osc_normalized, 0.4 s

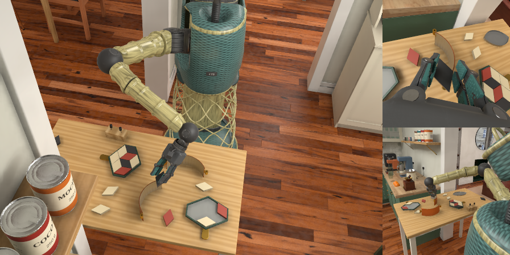R 890 -245 1020, 46 -50 -73, -73 -68 0, 41. Camera 1868 -182 2456, -66 4 -75, 0 100 5

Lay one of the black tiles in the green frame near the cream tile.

[0.264, 0.494, -0.081, -0.007, 0.001, -0.263, 0.45]
